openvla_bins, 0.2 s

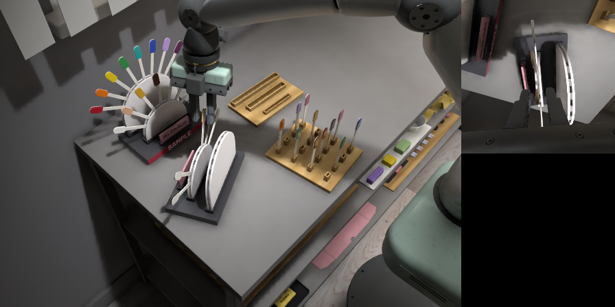R -57 -78 893, -2 76 64, 95 21 -23, 22. Camera 793, -4 -65 -76

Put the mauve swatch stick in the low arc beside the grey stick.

128 119 121 128 127 127 51
